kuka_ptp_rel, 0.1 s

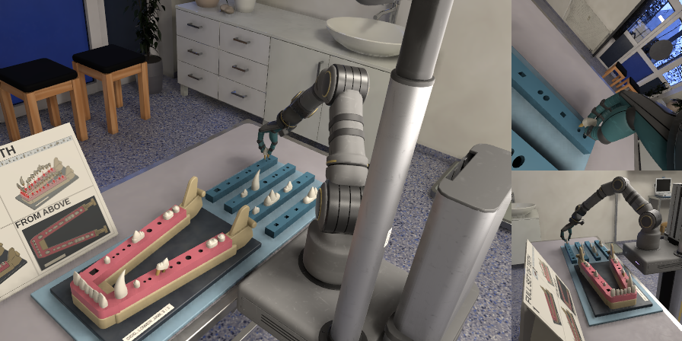R joints 53 41 11 88 39 31 -78, 489 -315 878, 0 0 -100, 100 0 0, 8, tips 13 29 104, 20 50 105, 5 50 106. Torso joints 536. Base. Camera -247 708 1608, 51 -67 -54, -77 -64 7

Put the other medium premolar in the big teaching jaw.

PTP_REL {A1 -2.52, A2 -2.75, A3 0.10, A4 2.59, A5 -0.46, A6 -1.14, A7 2.46}
GRIP(0.0)
